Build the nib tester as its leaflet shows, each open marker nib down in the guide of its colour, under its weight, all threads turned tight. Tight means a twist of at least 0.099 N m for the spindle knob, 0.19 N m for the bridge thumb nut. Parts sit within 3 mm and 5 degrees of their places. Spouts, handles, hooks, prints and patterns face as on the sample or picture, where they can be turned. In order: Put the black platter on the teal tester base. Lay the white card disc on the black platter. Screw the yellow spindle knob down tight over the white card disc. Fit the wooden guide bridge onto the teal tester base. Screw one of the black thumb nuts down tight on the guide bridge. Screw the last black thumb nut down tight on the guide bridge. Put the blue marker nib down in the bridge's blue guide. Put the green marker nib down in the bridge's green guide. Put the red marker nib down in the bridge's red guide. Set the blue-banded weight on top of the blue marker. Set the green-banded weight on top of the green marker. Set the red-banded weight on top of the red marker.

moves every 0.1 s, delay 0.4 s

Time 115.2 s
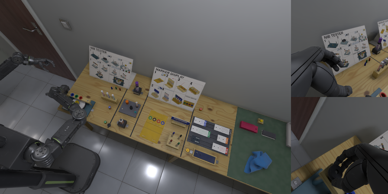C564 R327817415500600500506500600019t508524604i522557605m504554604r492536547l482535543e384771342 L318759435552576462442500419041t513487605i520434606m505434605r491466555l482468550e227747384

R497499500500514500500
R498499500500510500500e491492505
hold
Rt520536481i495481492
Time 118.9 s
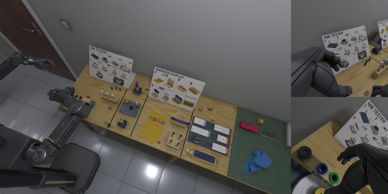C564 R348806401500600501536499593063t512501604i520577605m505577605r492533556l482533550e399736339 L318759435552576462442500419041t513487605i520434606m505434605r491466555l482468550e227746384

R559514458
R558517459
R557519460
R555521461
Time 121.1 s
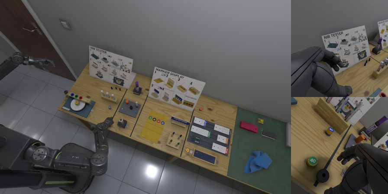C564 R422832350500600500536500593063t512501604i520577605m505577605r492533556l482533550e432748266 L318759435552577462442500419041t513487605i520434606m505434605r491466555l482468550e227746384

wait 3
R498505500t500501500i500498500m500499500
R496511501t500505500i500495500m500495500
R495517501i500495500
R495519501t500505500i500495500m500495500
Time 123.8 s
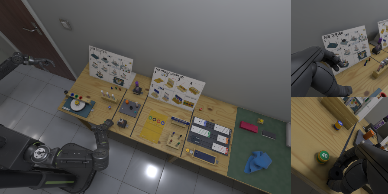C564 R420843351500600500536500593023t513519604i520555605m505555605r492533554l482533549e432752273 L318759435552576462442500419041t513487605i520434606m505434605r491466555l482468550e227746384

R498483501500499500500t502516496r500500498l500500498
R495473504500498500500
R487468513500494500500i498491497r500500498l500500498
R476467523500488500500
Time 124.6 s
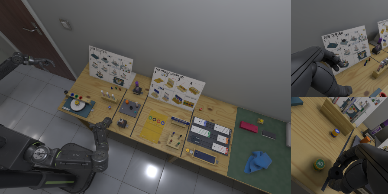C564 R416833354500600500531500595023t513520604i520555605m505555605r492533549l482533544e432749272 L318759435552577463442500419041t513487605i520434606m505434605r491466555l482468550e227746384

R455472544500477501500t502518495m500492497l500501499e492482552 Le502502501
R454471544501477500500i499490497r499501499e488478554
R455472544501478500500t502519494
R455472545501478500500t502521494i498489497m499491497
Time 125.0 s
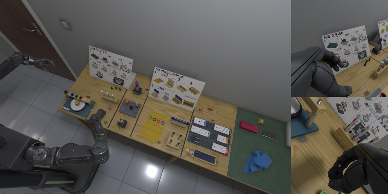C564 R402824369500600500506500600023t513520604i520555605m505554605r492534548l482534544e432746285 L318759435552577462442500419041t513487605i520434606m505434605r491466555l482468550e227746384

R458474542500479500500t502522493i498488496r500501499
R463476537501481500500m499490496
R470481529501485500500
R479487519501490501500
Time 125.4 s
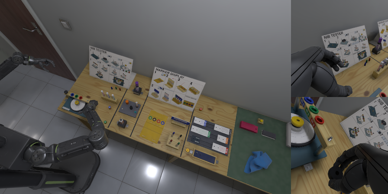C564 R387815384500600500480500598022t513520604i520555605m505555605r491535547l482535543e428739303 L318759435552576462442500419041t513487605i520434606m505434605r491466555l482468550e227746384

R487491511500494501500
hold
R498498501
R499499499501500500500
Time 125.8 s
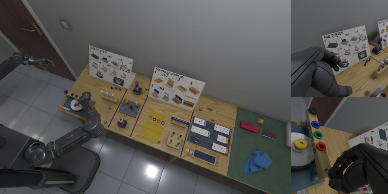C564 R377808396500600500462500592022t513520604i520555605m504554605r492536547l482535543e422734315 L318759435552576462442500419041t513487605i520434606m505434605r491466555l482468550e227746384

hold
hold
hold
hold
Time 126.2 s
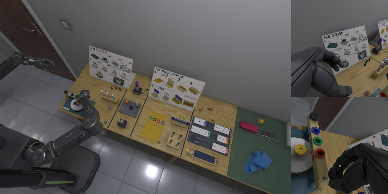C564 R375807397500600500459500591022t513520604i520555605m504554605r492536547l482535543e421734317 L318759435552576462442500419041t513487605i520434606m505434605r491466555l482468550e227746384

hold
R501500498
hold
R501500498
hold
Rt501521493
hold
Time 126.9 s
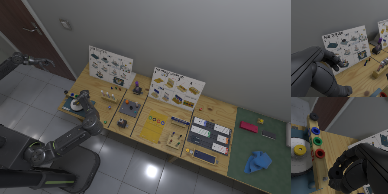C564 R375807397500600500459499591022t513520604i520555605m504554605r492536547l482535543e421734316 L318759435552576462442500419041t513487605i520434606m505434605r491466555l482468550e227746384

hold
R500501499
R500502498
R500504498
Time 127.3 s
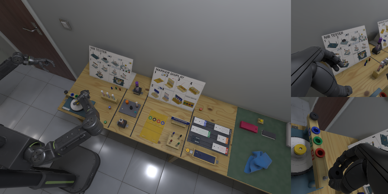C564 R375807397500600500459499591022t512520604i520555605m504554605r492536547l482535543e421734316 L318759435552576462442500419041t513487605i520434606m505434605r491466555l482468550e227746384

R500505498
R499506499
R499507499
R499507499
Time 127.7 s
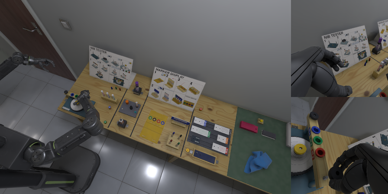C564 R375808397500600500459499591022t512520604i520555605m504554605r492536547l482535543e421734316 L318759435552576462442500419041t513487605i520434606m505434605r491466555l482468550e227746384

R499506499e497500504
R499506499
R499506499
R500506498
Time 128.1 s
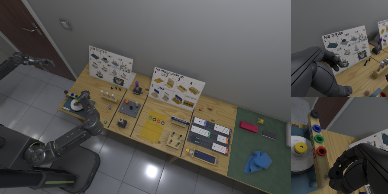C564 R375810397500600500459500591022t512520604i520555605m504554605r492536547l482535543e421736317 L318759435552576462442500419041t513487605i520434606m505434605r491466555l482468550e227746384

R500506498
R500506498
R500506499
R500506499
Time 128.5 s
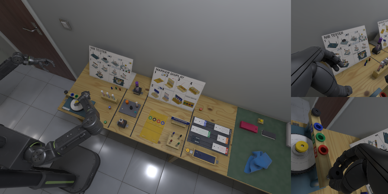C564 R375812397500600500459500591022t512520604i520555605m504554605r492536547l482535543e420736318 L318759435552576462442500419041t513487605i520434606m505434605r491466555l482468550e227746384

R500506499
R500505498
R500503498
hold
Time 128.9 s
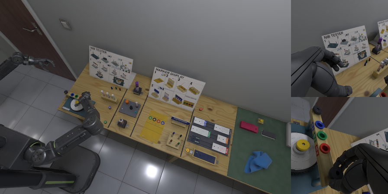C564 R375815397500600500459499591022t512520604i520555605m504554605r492536547l482535543e420737318 L318759435552576462442500419041t513487605i520434606m505434605r491466555l482468550e227746384

Ri497487496m501490496
hold
hold
R500500498499507500500
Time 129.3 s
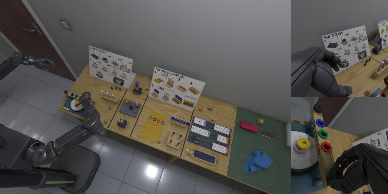C564 R375816397500600501459499591022t512521604i520555605m505555605r492536547l482535543e420738318 L318759435552576462442500419041t513487605i520434606m505434605r491466555l482468550e227746384

R500500498499514500500
R500500498500519500500
R500500498500521500500
R500500498500521500500t503520494m499490496
R500500498500522500500
R500500498500522500500e497507505
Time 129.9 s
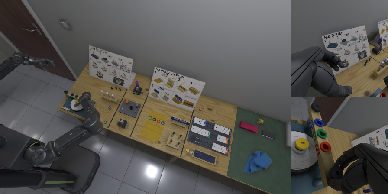C564 R375816397500600500468500595022t512521604i520556605m506555605r492536547l482535543e420739318 L318759435552576462442500419041t513487605i520434606m505434605r491466555l482468550e227746384

R500500498501522499500
R500500498500521499500
R500500498500520500500
R500500498500515500500
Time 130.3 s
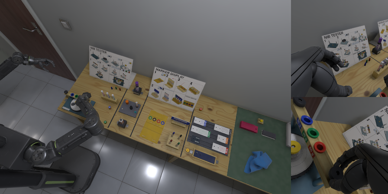C564 R375816397500600500492500600022t512521604i519556605m505555605r492536547l482535543e420742318 L318759435552576462442500419041t513487605i520434606m505434605r491466555l482468550e227746384

hold
hold
hold
hold
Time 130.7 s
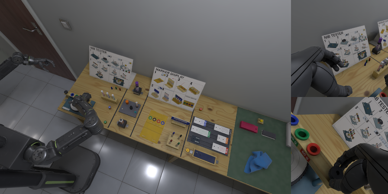C564 R375816397500600500516500599022t512521604i519556605m505555605r492536547l482535543e419744320 L318759435552576462442500419041t513487605i520434606m505434605r491466555l482468550e227746384

Rt501510498i499493498m500495498
R500500497499500500500t501500500i500499500m500499500
R499500493t500499500i500501500m500501500
R499500488t500498500i500502500m500502500
R504500486t500498500m500501500
R510500486t500497500i499500499m500500499e508498490
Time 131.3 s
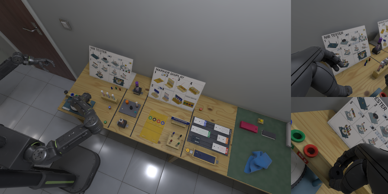C564 R375816397500600500520500598024t512520604i520556605m505556605r492536547l482535543e418744321 L318759435552576462442500419041t513487605i520434606m505434605r491466555l482468550e227746384

R513500486t500494500i499501499m500503499r500500502l500499503e507496488
R513500484t500496500r500499503
R507500484i499495499r500498506l500498505
R502500485i499493499r500500504l500500503
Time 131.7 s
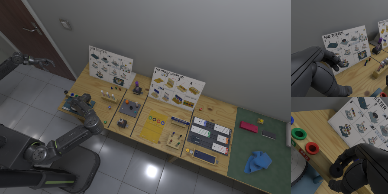C564 R376816394500600500520500598034t512518604i521567606m505562606r492536547l482535543e420744319 L318759435552576462442500419041t513487605i520434606m505434605r491466555l482468550e227746384

R494500487i500492499r500500502
R488499489i501492499r500500502l501500501
R482499493i501493500r500500502l500500501
R478499497
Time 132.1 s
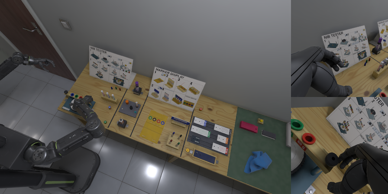C564 R380816389500600500521500598040t512514604i519569605m505565605r492534552l481533547e423743314 L319759435552576462442500419041t513487605i520434606m505434605r491466555l482468550e227746384

R477499502i502502501r500500502l500500501
R478500506i503506501
R479500510i503507501
R481502513i502507501m503507502r500499501
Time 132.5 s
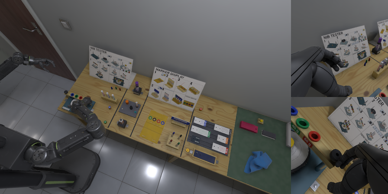C564 R376816386500600500521500598034t512514604i518557604m505565605r492535554l481534548e422744315 L319759434552577463442500419041t513487605i520434606m505434605r491466555l482468550e227746384

R489503515i500504501m502513504l501500501
R498503515i499501500m503516504e493498510
R507503513i499500500m502518505
R514503510m502518504l500499500
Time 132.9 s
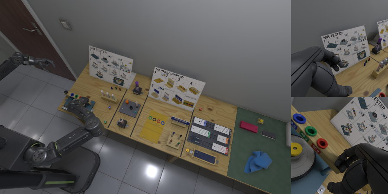C564 R370815388500600500521500598032t512514604i521563605m504553602r492534555l482534549e419745320 L318759434552577463442500419041t513487605i520434606m505434605r491466555l482468550e227746384

R518501505m501511502
R520499501m500504500
R519498496m498495499
R519499493m498491499
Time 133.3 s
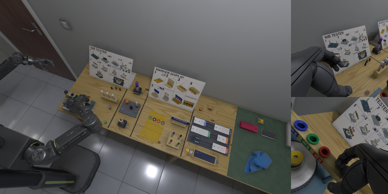C564 R370816394500600500520500598041t512514604i520564605m508570606r492533556l482533550e417744322 L318759435552576462442500419041t513487605i520434606m505434605r491466555l482468550e227746384

R516499490m498492499
R514499487i498494499m499495499
R507499485i498492499
R501499485i499491499
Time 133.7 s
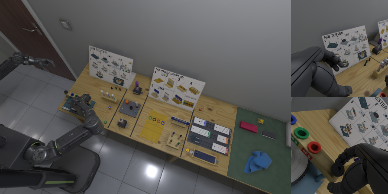C564 R376816394500600500520500598043t512514604i521569606m506570606r492533556l482533550e420744319 L318759435552576462442500419041t513487605i520434606m505434605r491466555l482468550e227746384

R494499486i500491499
R488499489e500499502
R482499493500499500500i501495500e496499507
R478499497e493499512
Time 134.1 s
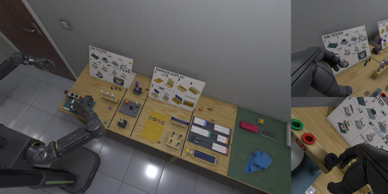C564 R380816390500600500521500598040t512514604i519567605m505565605r492533556l482533550e423744314 L319759435552576462442500419041t513487605i520434606m505434605r491466555l482468550e227746384

R477500502i502503501
R479500506i502506501
R480501510i502507501m501504501
R483501513i501506501m501510503
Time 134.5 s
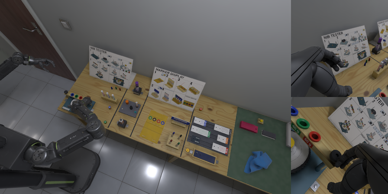C564 R376816386500600500521500598034t512514604i519556604m505564605r492533556l482533550e422744315 L319759434552577463442500419041t513487605i520434606m505434605r491466555l482468550e227746384

R490502514i500503500m502514504
R498502514i499501500m502516505
R507503512m502518505
R512503509m501518504
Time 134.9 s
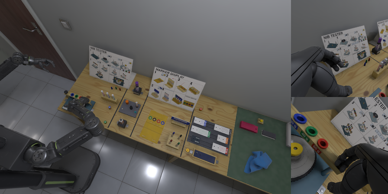C564 R370815389500600500521500598032t512514604i521564605m504554602r492533556l482533550e419744320 L318759434552577463442500419041t513487605i520434606m505434605r491466555l482468550e227746384

R512503505m500512502
hold
Rm499496499
Rm498491498
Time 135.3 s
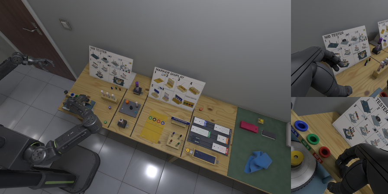C564 R369816393501600500520500598041t512514604i520565605m507570607r492533556l482533550e418745322 L318759435553576462442500419041t513487605i520434606m505434605r491466555l482468550e227746384

Rm499491498
Rm499492499
R501499498m499492499
R503499498m499491499
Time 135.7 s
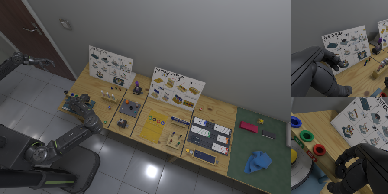C564 R371816394500600500520500598042t512514604i520565605m506572606r492533556l482533550e418745321 L318759435552576463442500419041t513487605i520434606m505434605r491466555l482468550e227746384

R505500497m499491498
R507500497m500490498
R508500496m500489498
R509500496m499488498
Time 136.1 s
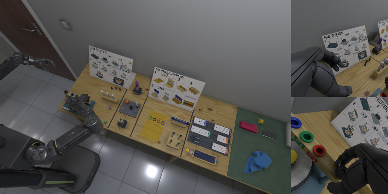C564 R372816394500600500520500598041t512514604i520565605m505570606r492533556l482533550e418745321 L318759435552576462442500419041t513487605i520434606m505434605r491466555l482468550e227746384

R508500496e503496497
R508500495m499488497
R507500494i500496500m500489497
R507499494
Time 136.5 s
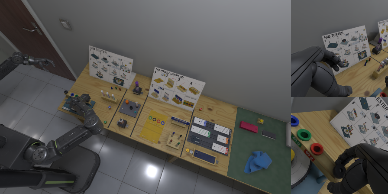C564 R374816394500600500520500598041t512514604i520566605m506568606r492533556l482533550e419745320 L318759435552576462442500419041t513487605i520434606m505434605r491466555l482468550e227746384

R506499494i499494500
R505499493i499492499m501496498
R505500493i499491499m501499500
R505500492i499489499m500506502
